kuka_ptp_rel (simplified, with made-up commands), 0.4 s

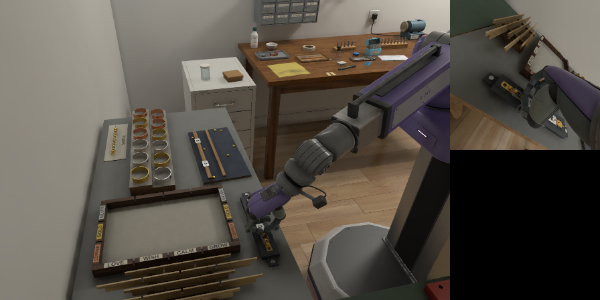R joints -27 78 70 -20 -45 34, 638 268 14, 0 0 -100, 100 5 0, 0, tips 18 38 104, 21 54 103, 7 34 79, -8 29 71, -17 31 64. Torso joints 684. Base. Camera 808 822 652, -12 -82 -56, -99 15 -1

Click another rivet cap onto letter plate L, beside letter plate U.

PTP_REL {A1 -0.08, A2 -1.06, A3 2.4, A4 -0.43, A5 0.94, A6 0.61}
SET_thumb({thumb_x 0.4, thumb_y 3.4, thumb_z -1.6})
SET_index({index_x 0.1, index_y -3.2, index_z -1.4})
SET_middle({middle_x 0.0, middle_y 0.1, middle_z -1.0})
SET_ring({ring_x 0.3, ring_y 0.3, ring_z -1.9})
SET_little({little_x 0.6, little_y -0.4, little_z -2.1})
